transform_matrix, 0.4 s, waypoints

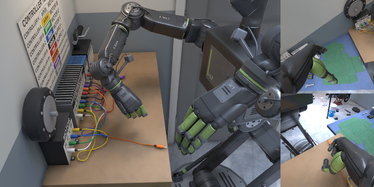R 378 -54 968, -35 -24 -91, -36 93 -11, 16, tips 17 25 106, 17 69 108, 6 43 74, -10 41 66, -22 39 59. L 330 334 1232, 0 0 -100, -100 0 0, 96, tips 15 12 123, 21 -106 124, 4 -106 125, -13 -107 122, -28 -104 102. Base. Camera 548 653 1634, -19 -76 -63, -97 26 -2
right matrix: -0.868 -0.356 -0.345 0.378 -0.285 0.928 -0.239 -0.054 0.406 -0.109 -0.908 0.968; gripper: 0.016; thumb: 0.017 0.025 0.106; index: 0.017 0.069 0.108; middle: 0.006 0.043 0.074; ring: -0.010 0.041 0.066; little: -0.022 0.039 0.059
left matrix: 0.001 -1.000 -0.001 0.330 -1.000 -0.001 -0.003 0.334 0.003 0.001 -1.000 1.232; gripper: 0.096; thumb: 0.015 0.012 0.123; index: 0.021 -0.106 0.124; middle: 0.004 -0.106 0.125; ring: -0.013 -0.107 0.122; little: -0.028 -0.104 0.102
base: 0.000 0.000 0.000

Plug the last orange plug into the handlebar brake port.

right matrix: -0.895 0.166 -0.414 0.346 0.169 0.985 0.031 0.022 0.413 -0.042 -0.910 0.943; gripper: 0.017; middle: 0.006 0.044 0.074; ring: -0.010 0.041 0.065; little: -0.021 0.039 0.060
left matrix: 0.001 -1.000 0.000 0.330 -1.000 -0.001 -0.003 0.334 0.003 0.000 -1.000 1.232
